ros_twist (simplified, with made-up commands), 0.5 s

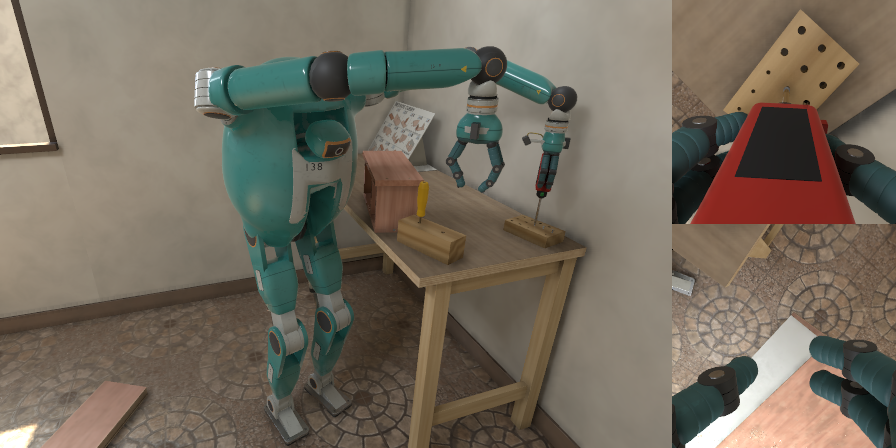R 515 117 1044, 2 1 -100, 93 37 2, 30, tips 0 -24 146, 12 23 147, -12 23 147. L 457 576 941, 2 -3 -100, -49 87 -4, 35, tips 0 25 144, 12 -27 146, -12 -26 146. Base. Camera 1010 -640 1325, -72 56 -41, 61 79 1

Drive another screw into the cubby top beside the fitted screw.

right_twist: {linear: {x: 0.000, y: 0.000, z: 0.000}, angular: {x: 0.00, y: 0.00, z: 0.00}}
right_gripper: {position: 0.031}
right_thumb: {thumb_x: 0.000, thumb_y: 0.000, thumb_z: 0.000}
right_index: {index_x: 0.000, index_y: 0.000, index_z: 0.000}
right_middle: {middle_x: 0.000, middle_y: 0.000, middle_z: 0.000}
left_twist: {linear: {x: 0.000, y: 0.000, z: 0.001}, angular: {x: 0.00, y: 0.00, z: 0.00}}
left_gripper: {position: 0.020}
left_thumb: {thumb_x: 0.000, thumb_y: 0.000, thumb_z: 0.000}
left_index: {index_x: 0.000, index_y: 0.000, index_z: 0.000}
left_middle: {middle_x: 0.000, middle_y: 0.000, middle_z: 0.000}
cmd_vel: {linear: {x: 0.000, y: 0.000}, angular: {z: 0.000}}
